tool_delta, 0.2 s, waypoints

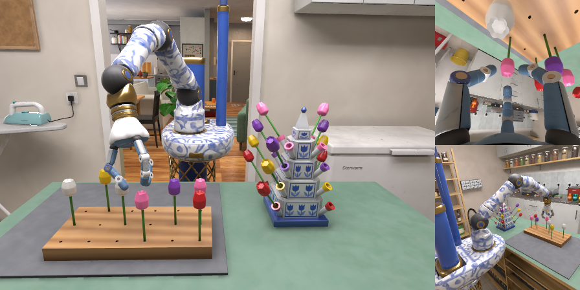R -180 262 582, 25 88 -40, 96 -16 24, 45, tips 0 -30 146, 26 15 147, -26 15 147. Base. Camera 452, 0 28 96, 100 -1 0

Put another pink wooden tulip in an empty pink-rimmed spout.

R500500518500500500499t500501500i500500500m501500500 B500500500
